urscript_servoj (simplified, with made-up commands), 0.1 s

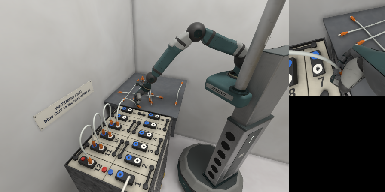R joints -62 59 86 8 75, 335 591 890, -41 46 -79, 89 4 -45, 0, tips 18 38 105, 19 56 107, 6 44 64. Torso joints 745. Base. Camera -408 858 1479, 77 -35 -54, -42 -91 -1
servoj([-1.0796, 1.0331, 1.5064, 0.1427, 1.3024])
rq_move(255)
set_thumb([0.018, 0.038, 0.105])
set_index([0.019, 0.056, 0.107])
set_middle([0.006, 0.044, 0.064])
set_torso([0.745])
set_base([0.000, 0.000, 0.0000])

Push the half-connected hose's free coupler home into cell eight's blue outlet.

servoj([-1.0713, 1.0196, 1.4548, 0.2334, 1.1755])
rq_move(254)
set_thumb([0.018, 0.045, 0.102])
set_index([0.020, 0.049, 0.104])
set_middle([0.006, 0.044, 0.063])
set_base([0.000, 0.000, -0.0003])
